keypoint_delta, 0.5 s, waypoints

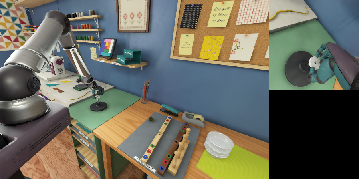R -298 476 893, -1 100 0, 31 0 95, 20, tips 17 23 107, 17 70 108, 6 45 63, -10 43 56, -22 42 51. Base. Camera 1328, 1 40 92, 100 -2 0

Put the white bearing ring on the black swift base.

R495503503504499515495499487t500505498i501493498m500499501r500499500l501499500
